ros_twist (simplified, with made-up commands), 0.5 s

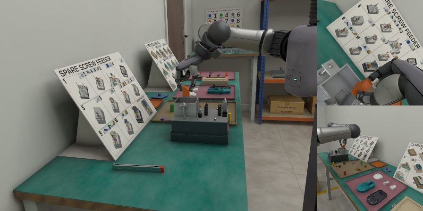R 472 -24 159, 5 -2 -100, 96 -29 5, 10, tips 13 23 105, 13 53 105, 6 37 55, -8 35 49. Base. Camera 614 802 369, -6 -95 -30, -99 8 -6

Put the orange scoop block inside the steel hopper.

twist: {linear: {x: -0.001, y: 0.005, z: -0.056}, angular: {x: 0.00, y: -0.01, z: -0.05}}
gripper: {position: 0.000}
thumb: {thumb_x: 0.000, thumb_y: 0.000, thumb_z: 0.000}
index: {index_x: 0.000, index_y: 0.000, index_z: 0.000}
middle: {middle_x: 0.000, middle_y: 0.000, middle_z: 0.000}
ring: {ring_x: 0.000, ring_y: 0.000, ring_z: 0.000}
cmd_vel: {linear: {x: 0.000, y: 0.000}, angular: {z: 0.000}}
